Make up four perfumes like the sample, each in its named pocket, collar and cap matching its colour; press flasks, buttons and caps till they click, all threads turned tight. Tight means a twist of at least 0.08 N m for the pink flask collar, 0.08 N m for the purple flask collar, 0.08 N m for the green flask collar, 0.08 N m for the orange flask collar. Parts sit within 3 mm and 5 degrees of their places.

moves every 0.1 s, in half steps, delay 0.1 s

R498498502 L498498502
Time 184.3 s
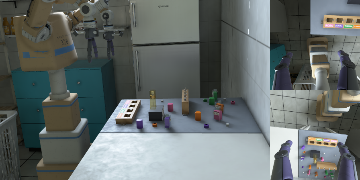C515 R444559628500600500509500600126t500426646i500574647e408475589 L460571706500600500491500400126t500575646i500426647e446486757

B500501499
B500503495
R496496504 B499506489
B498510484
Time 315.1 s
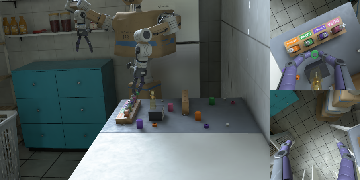C515 R408568768500600500578500438126t500426646i500574647e388493817 L494612638478597514551499586018t500517645i500482646e544530668

L464516498498476502500t500490496i500516494
L486518500498486502500t500488496i500518493
L500512502498492500500t500490496i500516494
Lt500493498i500510497
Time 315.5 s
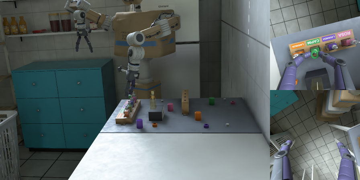C515 R408568768500600500578500438126t500426646i500574647e388493818 L484616637476597510535499594018t500517646i500482646e536533670

Lt500495498i500508497
hold
hold
hold
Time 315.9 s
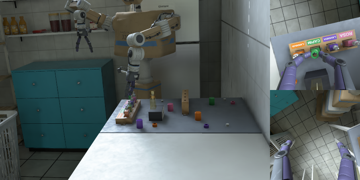C515 R408568768500600500578500438126t500426646i500574647e388493818 L484616636476597509534500594019t500517646i500482646e536534670

hold
L506496506
hold
hold
hold
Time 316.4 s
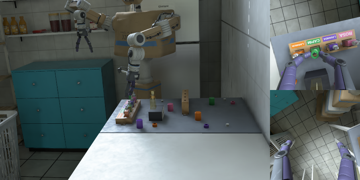C515 R408568768500600500578500438126t500426646i500574647e388493818 L485616637476597509534500594019t500517646i500482646e537534670

L502504506
L502510506502500500500
L502514506
L502516506
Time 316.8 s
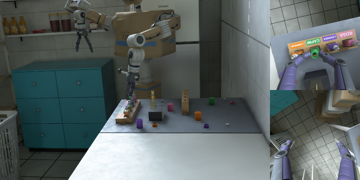C515 R408568768500600500578500438126t500426646i500574647e388493818 L485618637476597510534499594019t500517646i500482646e536535670

L504516506e496506502
L504514504e496504504
L504510504e492506504
L502508504e490510508
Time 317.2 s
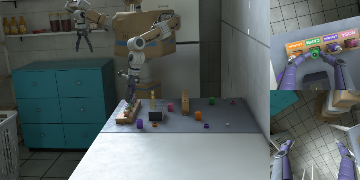C515 R408568768500600500578500438126t500426646i500574647e388493818 L485622637476597510534499594019t500517646i500482646e535536670

L502504504e488508504
Le492506506
hold
L504500504
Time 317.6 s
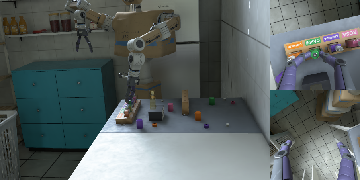C515 R408568768500600500578500438126t500426646i500574647e388493818 L485623637476597510534499594019t500518646i500482646e535537671

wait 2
Li500506498
Lt500498500i500502500
L502496504t500501500i500499500
Lt500503500i500497500
Lt500505500i500495500
L504498506t500507500i500494500
Lt500505500
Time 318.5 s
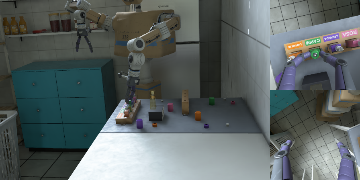C515 R408568768500600500578500438126t500426646i500574647e388493817 L485623637476597510534499594025t500521646i500480646e534537671

hold
Li500499501
hold
hold
L502496504494500488500t500497499i500503499
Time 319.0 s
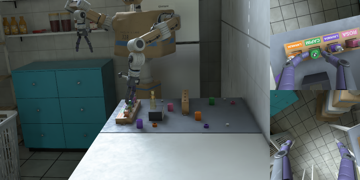C515 R408568768500600500578500438126t500426646i500574647e388493818 L485623637476597510534499594035t500526646i500475647e535537671

L500496506490500474500t500499500i500501500
L498496508488498466500
L496492506488494468500i500501500
L498492504490472478500t500496499i500506498
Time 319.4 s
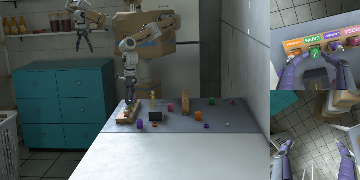C515 R408568768500600500578500438126t500426646i500574647e388493817 L485624637494600504533498595032t500525646i500476647e523537677

L502494504494448492500t500499500i500501500
L506500504498436498500t500497499i500505499
L506500504500438500500t500496501i500503501
L506498506500462500500
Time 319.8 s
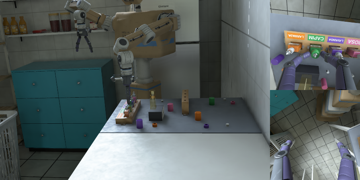C515 R408568768500600500578500438126t500426646i500574647e388493818 L484623637500600500497500600026t500522645i500480646e514541684

Lt500496501i500503501
L504496504500502500500t500495500i500505500
L504496504500506500500t500496498i500505498
L506496504500518500500t500492496i500512495
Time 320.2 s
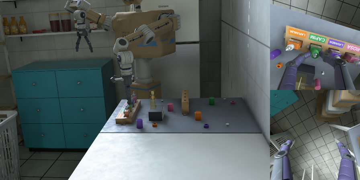C515 R408568768500600500578500438126t500426646i500574647e388493818 L484623637500600501487499599020t500518647i500482647e513541684

L506496504500534500500t500487494i500518492e502500500
L506496504498568502500i500519492
L504496504498598502500t500487495
L506496504500610500500
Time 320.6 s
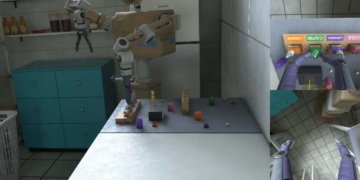C515 R408568768500600500578500438126t500426646i500574647e388493817 L484623637500600500523500597018t500518646i500484646e514541684

L506496504500614500500
L506496504500616500500i500517493
L506496504500616500500
L506496504500612502500e504494494
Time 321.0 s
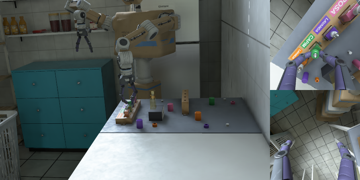C515 R408568768500600500578500438126t500426646i500574647e388493817 L484623637500600500587500549018t500518646i500484646e518535679

L504496504500614502500e498504500
L504496504500614500500e496502504
L504496504500614500500e494504504
L504496502500614500500e494506506
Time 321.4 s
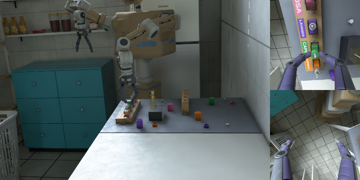C515 R408568768500600500578500438126t500426646i500574647e388493818 L484623637500600500595500469018t500518646i500484646e519533678

L504496502500614500500e494506506
L504496504498614502500e496508502
L504496504498616502500
L504496504500616500500e494504504
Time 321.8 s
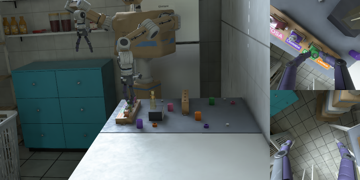C515 R408568768500600500578500438126t500426646i500574647e388493817 L484623637499600500541500409018t500518646i500483646e519534678

L502496504500616500500e490508506
L502496504500614500500e492510508
L502496504498616500500e492506504
L502496504498616500500e496504504
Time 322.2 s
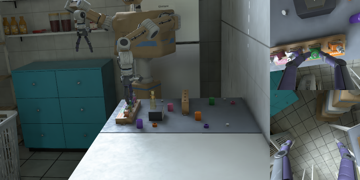C515 R408568768500600500578500438126t500426646i500574647e388493817 L485624637500600500460500408018t500517646i500483646e519534679

L502496504500616502500e496504502
L502496504500614500500e496504506
L504496506500614500500e494506504
L504496506500616500500e494504502
